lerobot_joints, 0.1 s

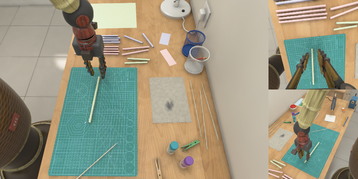R joints -26 21 40 98 0 20 120, 470 217 819, 1 0 -100, 100 -6 1, 34. Torso joints 258. Camera 626 -215 1421, -1 50 -87, 100 1 0
{"j1.pos": -26.3, "j2.pos": 21.0, "j3.pos": 39.9, "j4.pos": 98.2, "j5.pos": -0.4, "j6.pos": 20.2, "j7.pos": 120.3, "grip.pos": 26, "t1.pos": 257.6}

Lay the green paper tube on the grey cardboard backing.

{"j1.pos": -26.2, "j2.pos": 21.4, "j3.pos": 40.1, "j4.pos": 98.1, "j5.pos": -0.5, "j6.pos": 19.7, "j7.pos": 120.3, "grip.pos": 15, "t1.pos": 257.6}
